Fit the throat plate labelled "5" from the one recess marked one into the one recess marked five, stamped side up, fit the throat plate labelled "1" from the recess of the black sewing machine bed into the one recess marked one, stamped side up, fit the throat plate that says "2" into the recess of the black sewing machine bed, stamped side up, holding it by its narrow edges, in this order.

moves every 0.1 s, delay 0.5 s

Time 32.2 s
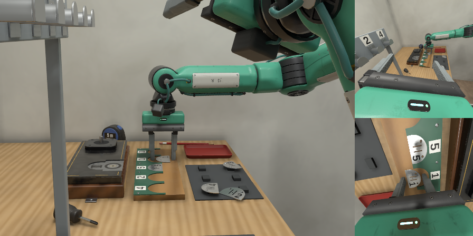C512 R488582517497600500400497492046e581526533 L509497376458515589587536535110e572570308

R487499498
R490499499
R494499499
R497499499
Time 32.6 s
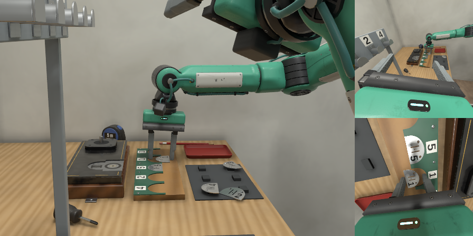C512 R485582517493600500401493492046e581526533 L509497376458515589587536535110e572570308

R497499499
hold
hold
hold
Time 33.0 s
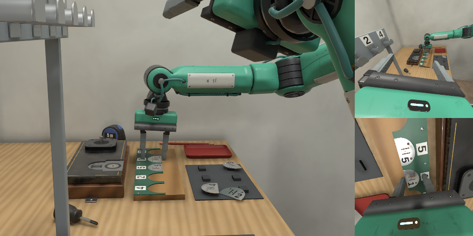C512 R481582516493600500401493492047e577527530 L509497376458515589587536535110e572570308

R498499499
hold
hold
R502498499
R507496499
